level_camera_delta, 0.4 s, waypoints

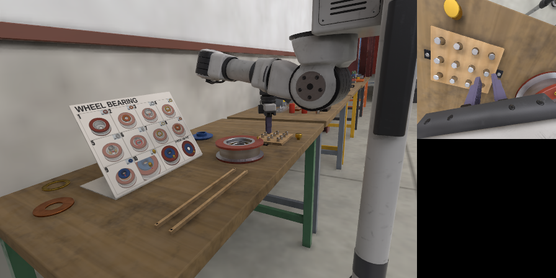R 254 261 1083, -1 100 1, -8 1 -100, 23. Base. Camera 324, -2 25 97, 100 7 0

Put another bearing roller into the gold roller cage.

R501530501501500500500 B500500500
